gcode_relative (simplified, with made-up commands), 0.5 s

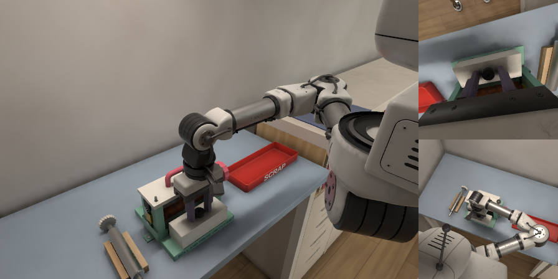R 549 70 79, -1 1 -100, 1 100 1, 42. Base. Camera 182 360 555, 65 -57 -50, -66 -75 0

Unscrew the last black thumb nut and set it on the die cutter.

G91 G1 X2.7 Y-1.7 Z88.4 A0.0 B-0.1 C-4.2 S42.1
